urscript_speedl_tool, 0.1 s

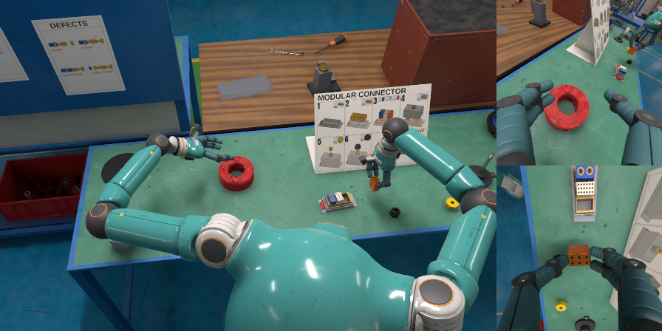R 401 1088 812, 0 100 1, -23 -1 97, 29, tips 0 -23 145, 12 23 146, -12 23 146. L -106 1048 910, 81 49 31, 47 -24 -85, 75, tips 0 47 146, 12 -46 147, -12 -45 147. Base. Camera 1221, -2 78 63, 100 2 0

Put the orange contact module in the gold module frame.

speedl(in_tool([0.196, 0.048, 0.028, 0.01, 0.02, 0.04]), a=5) # right
rq_move(226) # right
set_thumb([0.000, 0.000, 0.000]) # right
set_index([0.000, 0.000, 0.000]) # right
set_middle([0.000, 0.000, 0.000]) # right
speedl(in_tool([-0.136, 0.011, -0.181, 0.25, 0.04, -0.28]), a=5) # left
rq_move(102) # left
set_thumb([0.000, 0.000, 0.000]) # left
set_index([0.000, 0.000, 0.000]) # left
set_middle([0.000, 0.000, 0.000]) # left
set_base([0.000, 0.000, 0.00])
